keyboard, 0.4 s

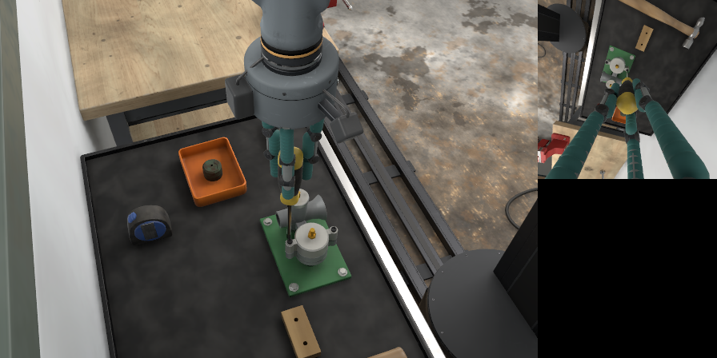R 16 564 455, 0 100 0, -14 0 -99, 31. Base. Camera 1775, -2 78 62, 100 2 0

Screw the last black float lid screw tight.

> a1 q51 x31
